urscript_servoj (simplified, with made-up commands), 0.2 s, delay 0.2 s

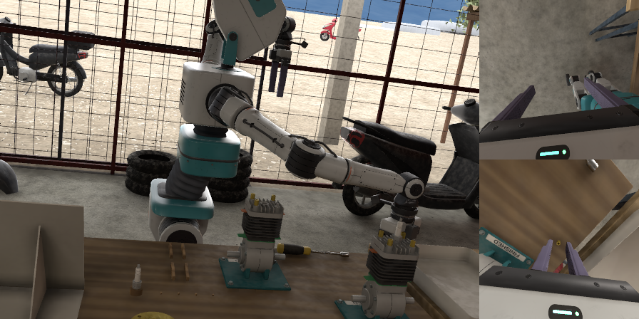R joints 65 58 -70 63 -101 82 63, 515 -495 39, 0 0 -100, 87 50 0, 34. L joints -8 128 40 110 -44 99 -139, 324 299 416, 0 0 -100, 0 -100 0, 128. Torso joints 391. Base. Camera -212 -1718 638, 20 95 -24, 98 -17 14
right: servoj([1.1268, 1.0073, -1.2281, 1.0925, -1.7597, 1.4264, 1.1041])
right: rq_move(186)
left: servoj([-0.1322, 2.2285, 0.6926, 1.9244, -0.7720, 1.7363, -2.4346])
left: rq_move(0)
set_torso([0.391])
set_base([0.000, 0.000, 0.0000])

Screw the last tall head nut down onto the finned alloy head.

right: servoj([1.1183, 1.0015, -1.2342, 1.0822, -1.7605, 1.4144, 1.0214])
right: rq_move(210)
